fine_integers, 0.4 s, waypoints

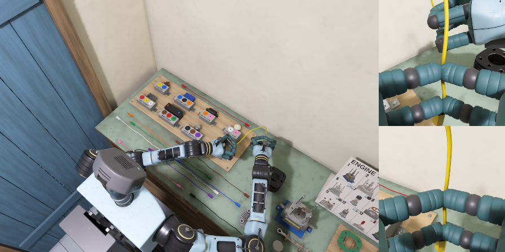R 699 -221 201, 87 41 -27, 44 -90 3, 0, tips 19 -4 108, 19 7 109, -19 5 110, -19 -4 110. L 579 -147 204, 75 -60 -28, -63 -77 -3, 0, tips 19 5 109, 19 -6 110, -19 -5 110, -19 5 111. Base. Camera -23 -397 1408, 39 35 -85, 63 -78 -3
69880,-22088,20089,-22598,-5528,-17230,0,1858,-385,10838,1857,650,10877,-1857,523,11006,-1857,-448,10973,57926,-14720,20371,21095,-7837,15970,0,1857,472,10949,1857,-636,10955,-1857,-490,10978,-1857,546,11051,0,0,0

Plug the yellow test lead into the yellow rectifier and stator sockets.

72388,-24275,20297,-22264,-4450,-18028,0,1858,1337,9020,1857,-1743,8076,-1857,-1922,7909,-1857,1900,7975,59205,-18332,20338,20508,-7078,16641,0,1857,-880,9699,1857,1318,9004,-1857,1462,8926,-1857,-1502,8903,-15,-7,1
